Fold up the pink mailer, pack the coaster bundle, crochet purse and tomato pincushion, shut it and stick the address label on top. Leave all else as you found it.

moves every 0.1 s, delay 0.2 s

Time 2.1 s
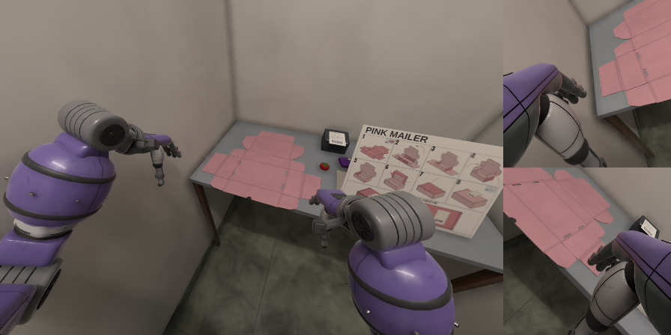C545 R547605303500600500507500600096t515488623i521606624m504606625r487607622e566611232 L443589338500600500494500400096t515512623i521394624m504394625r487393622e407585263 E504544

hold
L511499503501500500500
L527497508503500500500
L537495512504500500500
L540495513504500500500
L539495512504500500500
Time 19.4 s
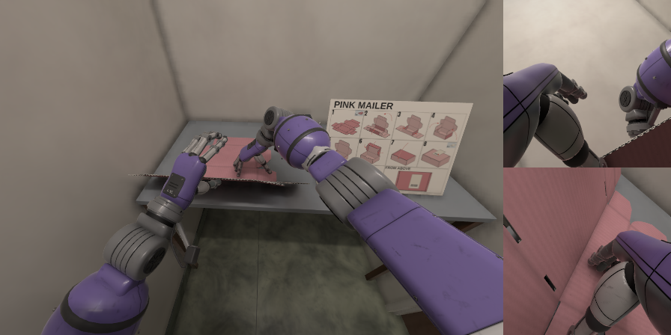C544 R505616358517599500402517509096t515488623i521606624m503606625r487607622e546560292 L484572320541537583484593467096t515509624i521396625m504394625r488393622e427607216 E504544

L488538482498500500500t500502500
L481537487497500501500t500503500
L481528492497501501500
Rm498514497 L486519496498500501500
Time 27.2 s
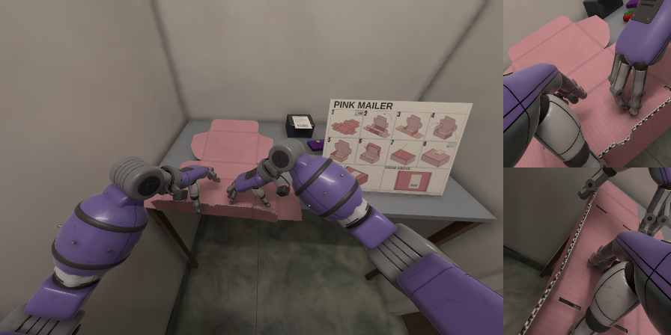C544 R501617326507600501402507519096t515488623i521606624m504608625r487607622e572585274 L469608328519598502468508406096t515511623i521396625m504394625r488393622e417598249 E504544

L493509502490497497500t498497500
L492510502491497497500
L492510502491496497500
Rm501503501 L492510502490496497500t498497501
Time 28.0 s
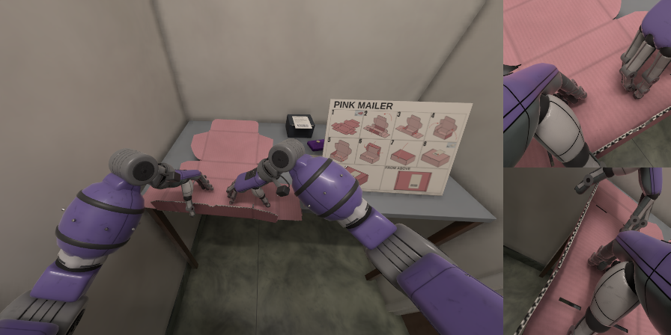C544 R501617326507600501402507519096t515488623i521606624m504608624r487607622e571585274 L464613326526594477477483404096t515510623i521396625m504394625r488393622e417597253 E504544

L497512502t498497500
R501519498 L499513502t498498500
Rm501501503
hold
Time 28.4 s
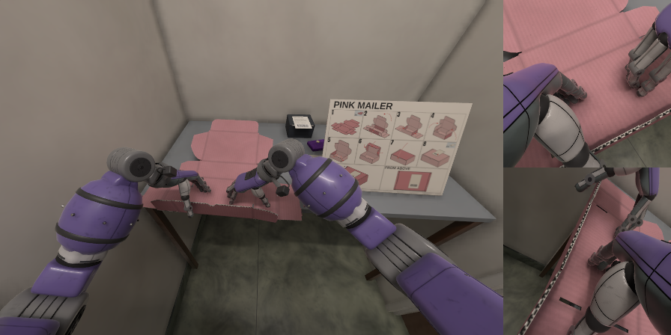C544 R501618326507600501402507519096t515488623i521606624m504608624r487607622e571585274 L462614326530591473480478405096t515510623i521396625m504394625r490393621e417597254 E504544

Lr496499501
L499512501r495499501
Rm502501503 Lt497495501i500501500m499503499r495503501
L499514502m499503500r495503500
L499517502t497495501m500503500r494503500
L499518502r494503500
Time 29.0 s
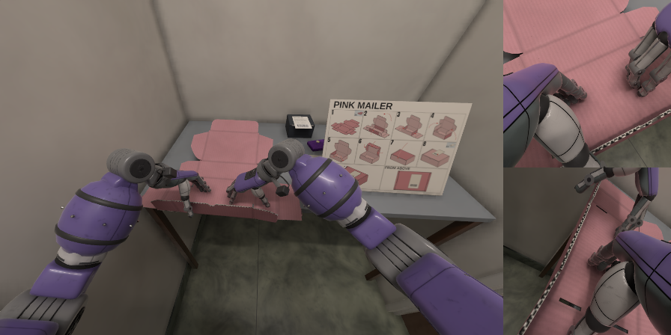C544 R501617327507600501402507519096t515488623i521606624m504607625r487607622e571585274 L462614326530592474480479404096t516510623i521397625m504395625r491394622e417597253 E504544

L499519501
Rm502500502 L499520501494499500500r493502501
hold
Lm499498501r492500502
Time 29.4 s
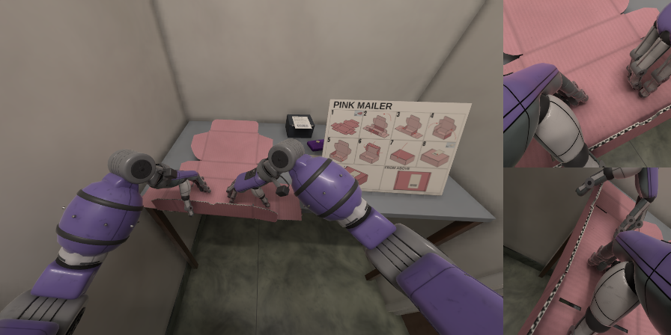C544 R501617327507600501402507519096t515488623i521606624m504607625r487607622e571585274 L462615327530592475479481404094t514508623i521401626m504398625r491397620e417597253 E504544

Lt500497501
Lm499497501r491499502
Lm499496500
Rm502499503 Lt500497501r490499501
Lm499496500
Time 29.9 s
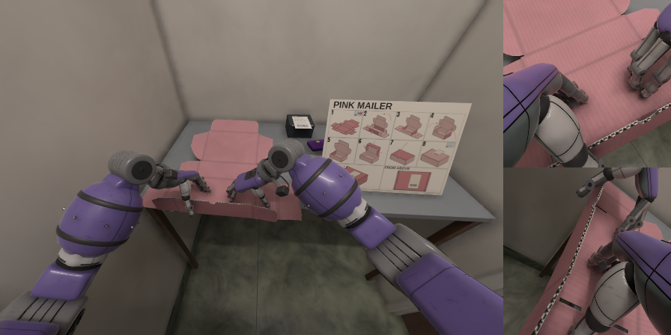C544 R501617327507600501402507519096t515488623i521606624m504607625r487607622e571585274 L462615327530593476480482404092t514507623i521401626m504399626r491398621e417597253 E504544

R502518498 L499520500m499495500r489498501
R506502498 L499521500t501497501
R510482498495500492500m503498502 Lr488498501
R509476500497505496500 L498521499t501497500m499495499
R508483502500513501500m500498499 Lr487496500
R507492502501517503500m498500498 Lr487495500
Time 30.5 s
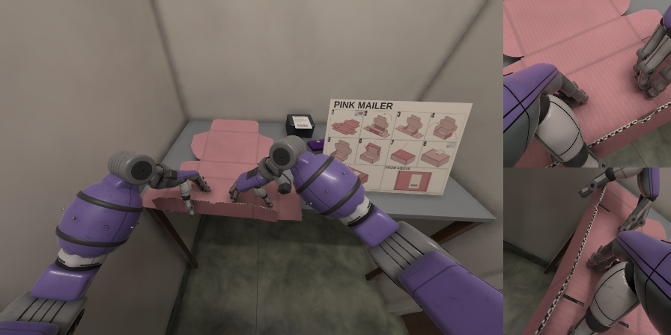C544 R504614325511599498403511519096t515488623i521606624m505607627r487607622e572583275 L462614327530593477479483404093t515508624i521401626m504398626r490400622e417597253 E504544

R507494503502517504500 Lr486495500
R506495503502517505500 Lm500499500r486495500
R507495503502518505500 Lr485494500
R507495503501518505500 Lm501500500r484494499
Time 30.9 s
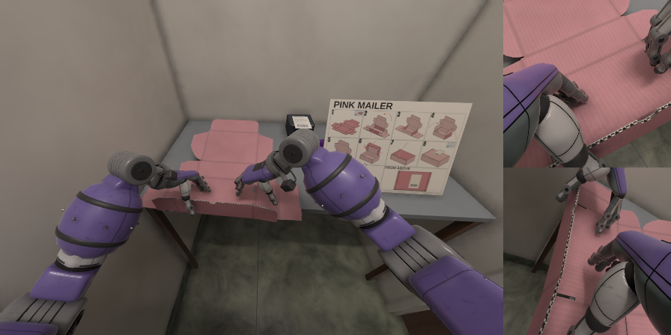C544 R507608325506600498409507541096t515488623i521606624m504606626r487607622e577584272 L462615327530593477479483404093t516506624i521401626m503395625r490399622e417597252 E504544

R507495503501517505500 Lm501501500
R506495503502517505500 Lm500503501r483493499
R506495503502517505500 Lr483493499
R506495502502518505500 Lm500502500
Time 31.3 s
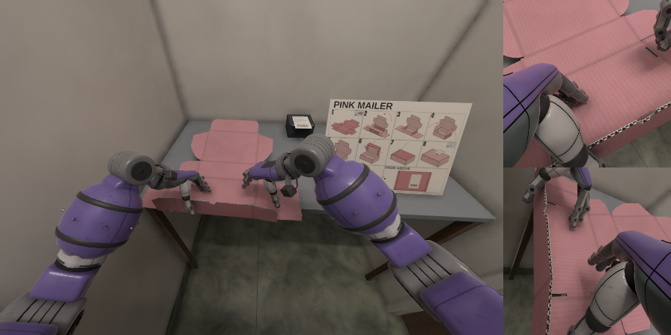C544 R510605325498600500423498564096t515488623i521606624m504606625r487607622e581588267 L462615327530593477479483404093t516505624i521401626m504394625r489399622e417597252 E504544

R506495502502518505500 Lr483492498
R506495502502517505500 Lr482492498
R506495503502517505500 Lr482491498
R506496503502517505500
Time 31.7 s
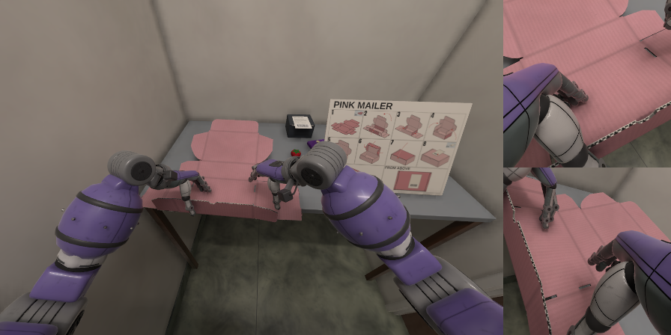C544 R513602326490599506444490582096t515488623i521606624m504606625r487607622e582591261 L462615327530593477479483404091t515505624i521401626m504397625r489399622e417597252 E504544

R506495503502517505500 Lr482491498
R505495502501517504500
R505496502501518504500 Lr482490498
R505495503502518505500
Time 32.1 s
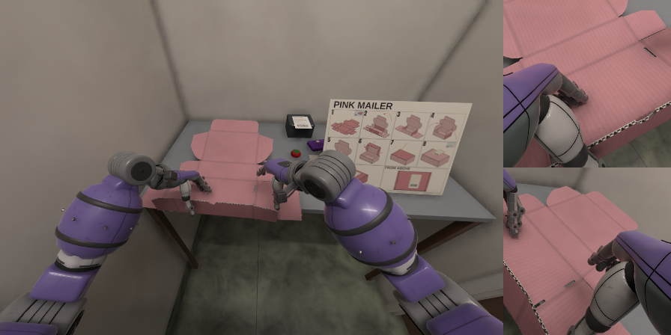C544 R516599326484598513468483593096t515488623i521606624m504606625r487607622e580595257 L462615327530593477478483404091t515505624i521401626m504397625r488399622e417597252 E504544

R506495502502517505500 Lr481490497
R505497499502516504500 Lr481489497
R505501494502514504500
R503514486501509502500
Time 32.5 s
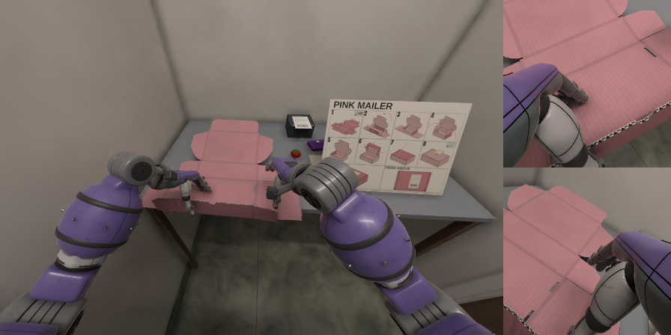C544 R519596326481596520495479598096t515488623i521606624m504606625r487607622e576599254 L462614327530593477478484404091t515505624i521401626m504397625r488399622e417597252 E504544

R502527479 Lr481488496
R500531485
R499529497e509503480 Lt501499501
R500520520499500500500e503498501 Lr481488496
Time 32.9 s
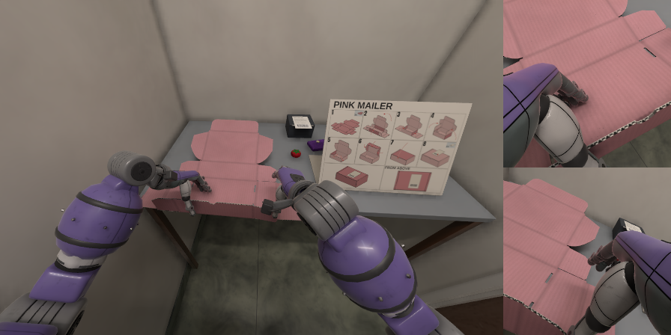C544 R521601319481595525510477597096t515488623i521606624m504606625r487607622e576603245 L462614327530593478478484404091t515505624i521401626m504397625r488398622e417597252 E504544

R501511541e496495521
R493504547e487494530 Lr480488496
R483501544
R472501535
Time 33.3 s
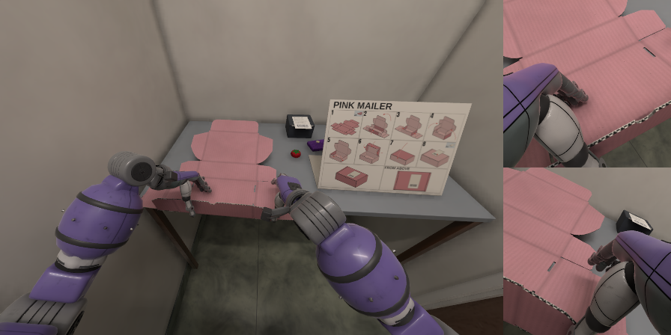C544 R521609326481595524510477597096t515488623i521606624m504606625r487607622e577603244 L462615327530593477478483404093t515507624i521401626m504397625r488398622e417597252 E504544

R464501523e474495524
R460501510e482492522 L497521500r482489496
R461501498t502501500e489491519
R475501495t503500500e495494510
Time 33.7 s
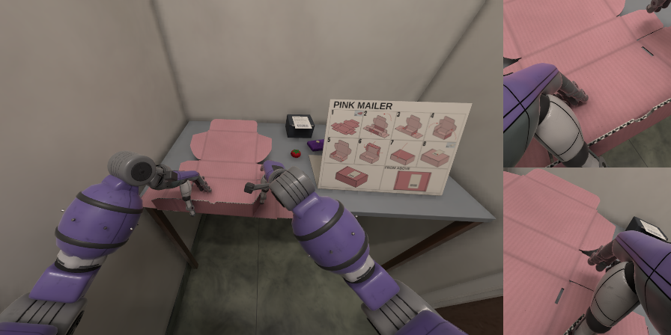C544 R511609340481595524510477597096t513487623i521606624m504606625r487607622e566601257 L462615327529593478479484404092t516506624i521401626m504397625r487396621e417597252 E504544

R489502499
Rt503499500 Lr483490497
Rt503499500
hold
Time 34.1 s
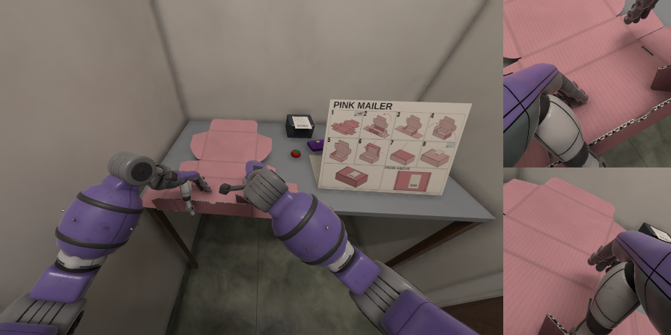C544 R500609339481595525510477597096t514489623i521606624m504606625r487607622e563598262 L462615327529593478479484404092t516506624i521401626m504397625r486396621e417597252 E504544

Rt502498500 Lr484490497
R499502503 Lt500498500
R498503504
R498504505
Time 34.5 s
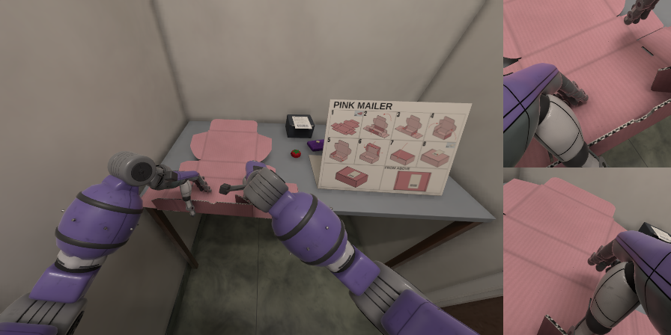C544 R500609339481595525510477597096t516489623i521606624m504606625r487607622e563598262 L462615327530593478479484404092t516506624i521401626m504397625r487396621e417597252 E504544

Lr484491497
hold
Lr485491497
hold
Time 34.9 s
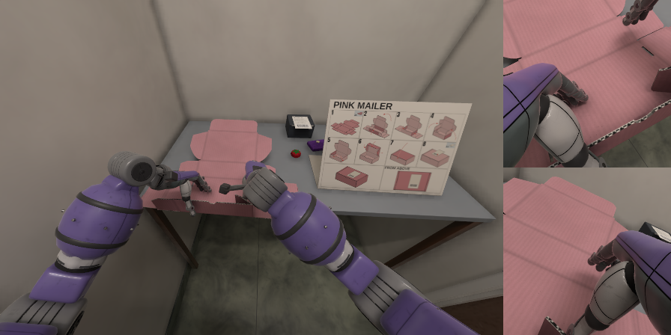C544 R499610339481595525510477597096t516488623i521606624m504606625r487607622e563598262 L462615327529593478479484404092t516506624i521401626m504397625r487396621e417597252 E504544

R494498498t500499500 Lt499499500
R485492492501500499500 Lr485491498
R483492489
R489497490500501499500 Lr486491498
R496496497
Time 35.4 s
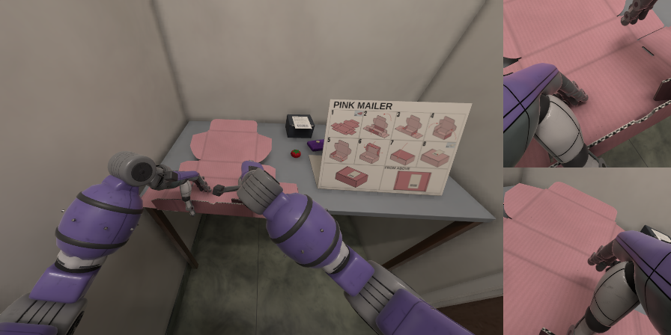C544 R496607336481595526510476596096t515488623i521606624m504606625r487607622e561598262 L462615327529593478479484404092t515506624i521401626m504397625r487396621e417597252 E504544

R502490506
R510478510t501496499
R518465510t500497499e512485519
R522469509498500504500e523482518
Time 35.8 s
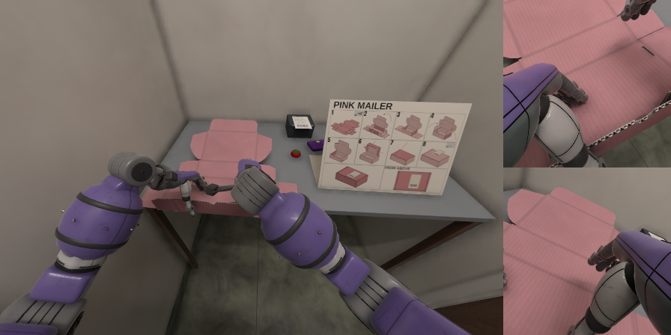C544 R496603335482595526511476596096t516488623i521606624m504606625r487607622e559598263 L462615327529593478479484404092t515506624i521401626m504397625r487396621e417597252 E504544

R522484509495501511500t499500500e525490506 Lr486492498
R522496510493501515500t500501501e521499494
R520501510493501517500t500502501e517504489 Lt500499500r487492499
R520502510494502517500e516505487
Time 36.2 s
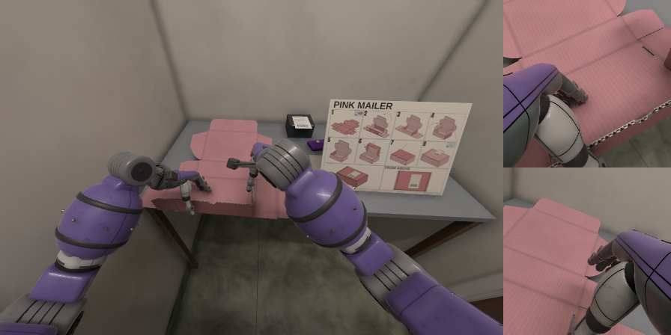C544 R505592338472593522514481597096t515486622i521606624m504606625r487607622e566592268 L462615327529593478479484404092t515505624i521401626m504397625r487396621e417597252 E504544

R521502510494502517500
R521502509493502517500
R520503509493502517500
R520503510493502517500
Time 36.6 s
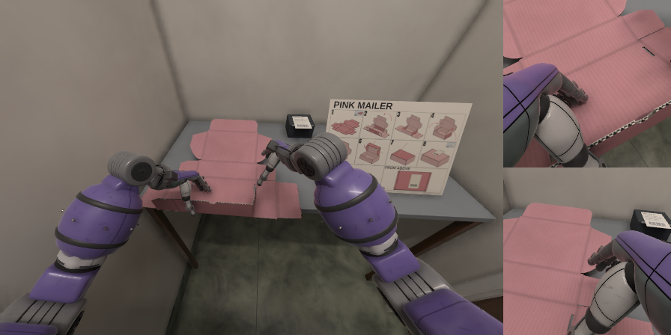C544 R513591341449585515519495598096t515488623i521606624m504606625r487607622e574594263 L462614327529593478479484404091t516505624i521400626m504397625r487397622e417597252 E504544

R520503510493502517500 Lr487492497
R521503510494502517500
R520503509494502516500
R520503509493502516500
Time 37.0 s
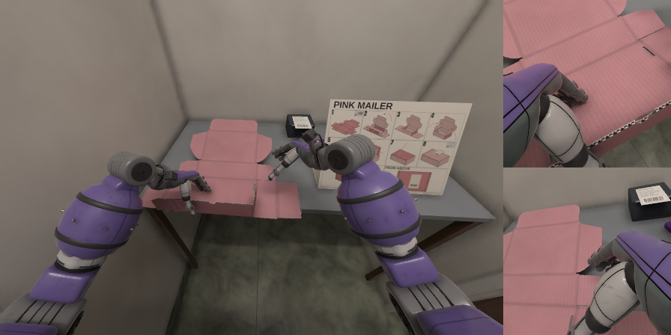C544 R522591343428569508521510597096t515488623i521606624m504606625r487607622e578596258 L462615327529593478479484404091t516505624i521400626m504397625r487396622e417597252 E504544

R520504509493501517500
R513507513494505515500
R503511520493510511500
R497514524493513509500 Lr487493499
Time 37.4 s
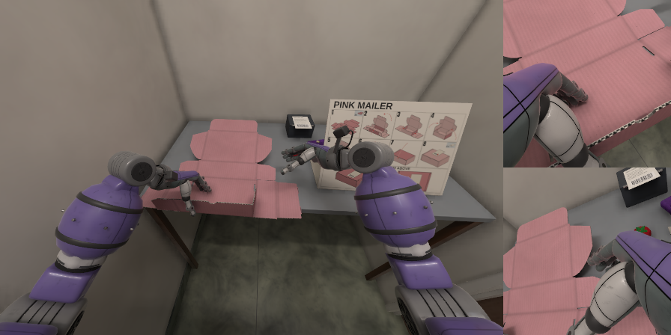C544 R530591346413550505519524595096t515488623i521606624m504606625r487607622e580596255 L462615327529593478479483404091t516505624i521400626m504397625r487396621e417597252 E504544

R496514525493515508500
R495515525493515508500
R495515526493515509500
R495516526492515509500e485500507 Lr487493500
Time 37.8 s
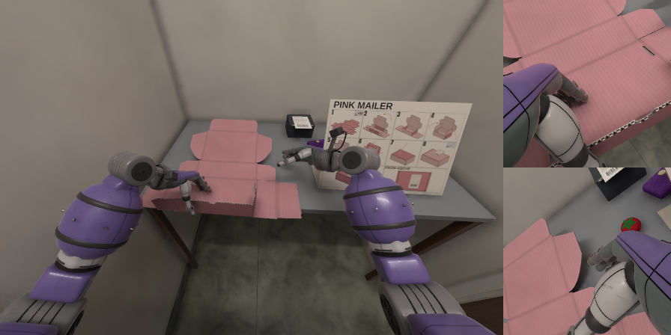C544 R530596356409538518533538587096t515488623i521606624m504606625r487607622e574598257 L462615327529593478479483404091t516505624i521400626m504397625r487396621e417597252 E504544

R494515525493515508500e494496508
R494515525493515507500e498495509
R495516525493515508500e498493511
R492513521494510509500e499493511 Lr487493498
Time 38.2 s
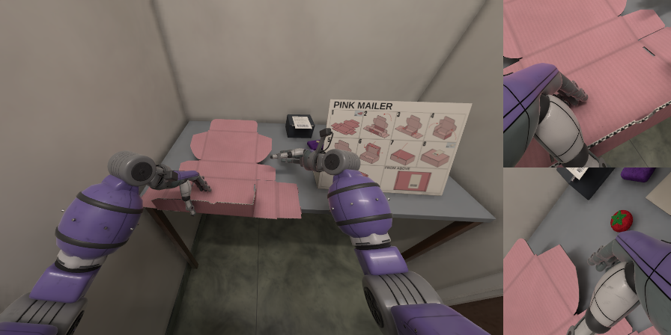C544 R528601367410528535545552573096t515488623i521606624m504606625r487607622e568598260 L462615327529593478479484404091t516505624i521400626m504397625r488397622e417597252 E504544

R487509516496503509500e501492511
R482507511498496510500e501492511
R479503506501489510500 Lt499500500r487493498
R479501503502488509500
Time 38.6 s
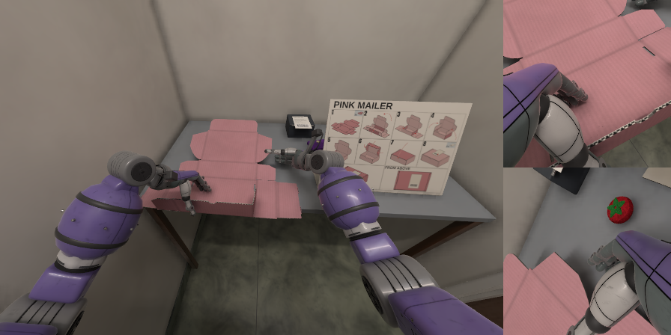C544 R523605375411519542543563564096t515488623i521606624m504606625r487607622e568595265 L462614327529593478479484403091t516505624i521400626m504397625r488397622e417597252 E504544

R484501502501491507500e500492508
R491502503501495504500e504493506
R497502503
R498502502500499500500
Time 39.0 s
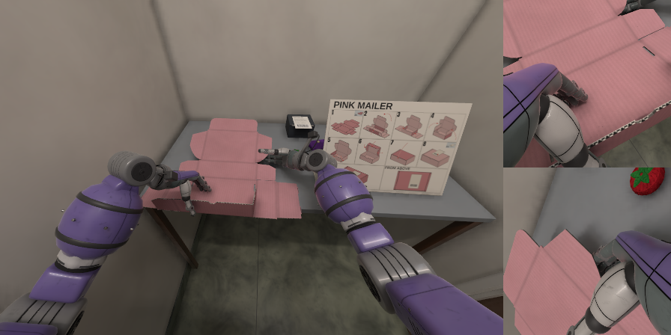C544 R516605375404506528525566571096t515488623i521606624m504606625r487607622e567591269 L462615327529593478479484404092t516505624i521400626m504397625r488396622e417597252 E504544

hold
R499502502499500500500
hold
hold
hold
